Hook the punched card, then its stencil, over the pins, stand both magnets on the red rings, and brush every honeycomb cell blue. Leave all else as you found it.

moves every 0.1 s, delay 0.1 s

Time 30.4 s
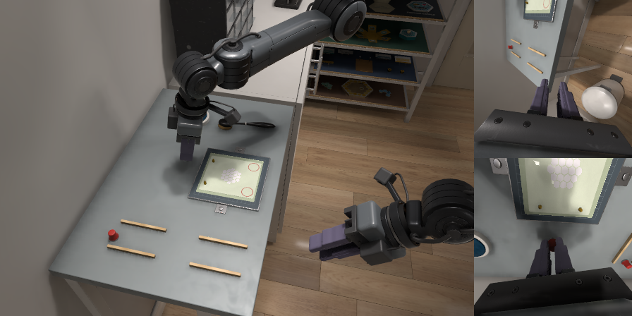C546 R474650394482598499505500400013e556589446 L535640329429569512568572488020e641563276

R554497497
R553497497
R550499497
R543503498
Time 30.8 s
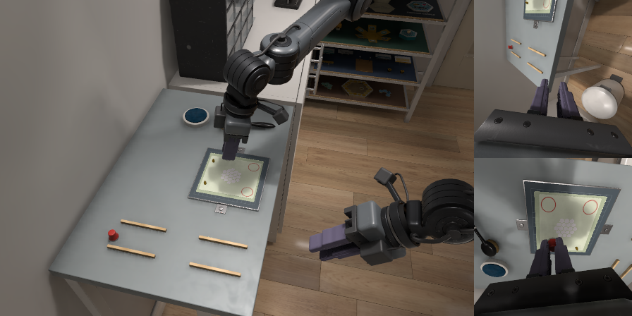C546 R498648393482598499505500400013e564586462 L535640329429569512568572488020e641563276

R531508499
R518514499
R508517499
R502513499
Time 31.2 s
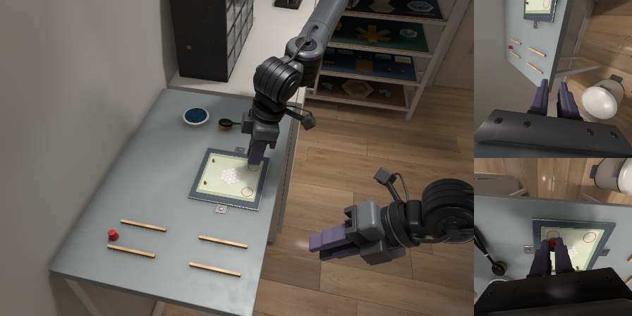C546 R510653393482598499505500400013e562582471 L535640329429569512568572488020e641563276

R500507500
R500503500
hold
hold
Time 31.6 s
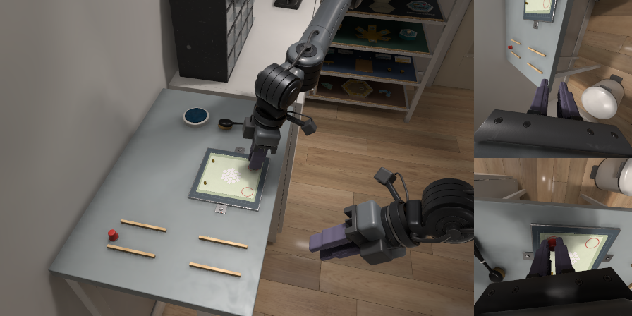C546 R510656393482598499505500400013e564583470 L535640329429569512568572488020e641563276

hold
R500500500500500500525
hold
hold
hold
